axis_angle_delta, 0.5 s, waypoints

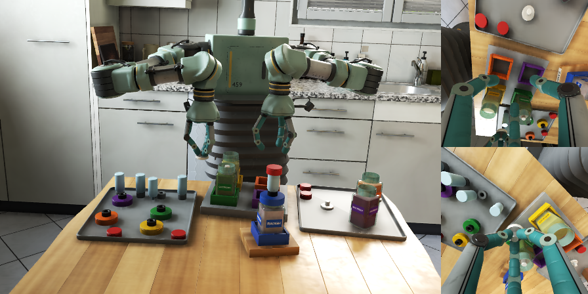R 379 -205 155, 0 0 -100, 9 100 0, 8, tips 0 -11 146, 11 6 145, -11 6 146. L 433 -2 184, 0 0 -100, 89 45 0, 61, tips 0 38 147, 33 -19 147, -34 -19 146. Base. Camera 1587 -380 525, -94 18 -28, 18 98 4

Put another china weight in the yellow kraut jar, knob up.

right position: -2.9 9.3 2.3; rotation: 0.59 0.79 0.16 0.2; gripper: 0.0; thumb: 0.0 1.1 -0.6; index: -1.4 -0.8 -0.9; middle: 1.5 -0.9 -0.9
left position: 8.9 11.7 -1.0; rotation: -0.01 0.00 1.00 12.6; gripper: 6.1; thumb: 0.0 0.0 0.0; index: 0.0 0.0 0.0; middle: 0.0 0.0 0.0
base: 0.0 0.0 0.0
